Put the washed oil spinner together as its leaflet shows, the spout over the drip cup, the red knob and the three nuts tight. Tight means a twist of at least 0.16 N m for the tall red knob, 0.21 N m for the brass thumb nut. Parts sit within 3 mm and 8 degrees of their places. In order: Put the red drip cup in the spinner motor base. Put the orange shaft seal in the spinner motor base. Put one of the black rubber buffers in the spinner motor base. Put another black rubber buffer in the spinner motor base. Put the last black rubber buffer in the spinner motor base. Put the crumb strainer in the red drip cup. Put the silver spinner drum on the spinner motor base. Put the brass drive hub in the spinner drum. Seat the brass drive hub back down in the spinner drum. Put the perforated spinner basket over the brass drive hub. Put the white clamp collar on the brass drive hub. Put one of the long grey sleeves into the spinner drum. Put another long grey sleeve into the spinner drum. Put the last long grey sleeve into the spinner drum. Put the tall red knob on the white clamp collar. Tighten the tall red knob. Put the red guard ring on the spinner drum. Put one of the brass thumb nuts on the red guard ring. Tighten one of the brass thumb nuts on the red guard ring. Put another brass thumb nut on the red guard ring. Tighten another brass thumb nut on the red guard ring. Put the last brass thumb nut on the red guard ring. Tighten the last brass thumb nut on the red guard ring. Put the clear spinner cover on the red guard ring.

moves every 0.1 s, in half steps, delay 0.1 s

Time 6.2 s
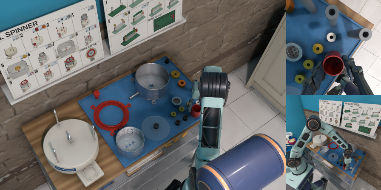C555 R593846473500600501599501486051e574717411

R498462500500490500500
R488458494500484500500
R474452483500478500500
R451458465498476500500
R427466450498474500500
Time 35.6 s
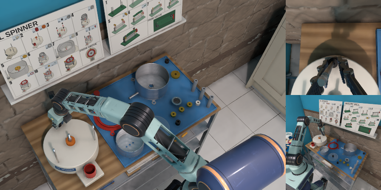C555 R425833440478596517563500578026e511734386

hold
R502490500
R502470500
R502460496500504500500
R504464492500506498500
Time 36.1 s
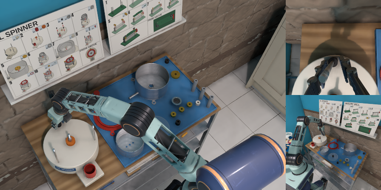C555 R426831440478596517563500578034e512733386

R516472490498508496500
R536474491496514496500
R562484495496518496500
R586494502496520496500
R600504510494518494500
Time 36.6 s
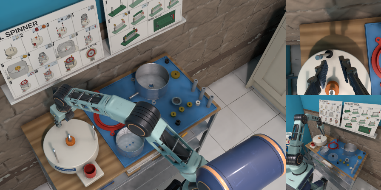C555 R434823438482597517571500571034e517726382

R606510517494516494500
R606514517494516496500
R604516516496516496500
R606516519496516496500
R608516519494516496500
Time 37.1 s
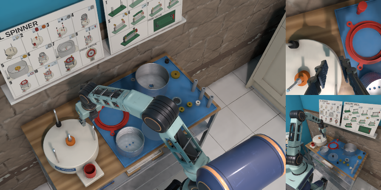C555 R462826441488598516581501559034e529715381

R608514521494516496500
R608514519494516494500
R604516516494514496507
R606516519496514496500
R604514520496516496500
